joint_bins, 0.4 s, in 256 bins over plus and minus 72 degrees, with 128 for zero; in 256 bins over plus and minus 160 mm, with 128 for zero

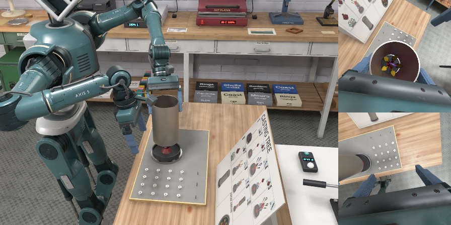R joints 123 83 -112 114 91 -88 31, 411 -401 244, 21 -1 -98, 0 -100 1, 110. L joints 115 -4 -117 80 -56 34 -4, 465 -190 224, 14 -54 -83, -96 -26 1, 99. Torso joints 482. Base. Camera 631 -1253 866, -12 85 -52, 99 13 -2

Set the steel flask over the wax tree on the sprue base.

128 128 128 128 128 128 128 255 125 127 125 128 125 124 129 199 128 128 128 128
